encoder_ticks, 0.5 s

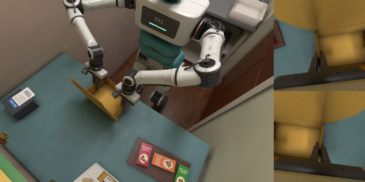R joints 88 40 -102 106 -109 74 74, 494 -171 35, 24 -2 -97, -7 -100 0, 9. L joints 102 15 -120 94 -94 59 77, 507 48 32, 24 -1 -97, -7 -100 0, 9. Torso joints 335. Base. Camera 733 247 794, -42 -23 -88, -57 82 6
3055,2508,888,3258,812,2888,2889,9,3213,2216,682,3115,983,2718,2920,9,335,0,0,2048

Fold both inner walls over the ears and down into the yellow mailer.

3022,2501,875,3240,786,2858,2886,9,3182,2208,667,3099,957,2695,2927,9,334,0,0,2048
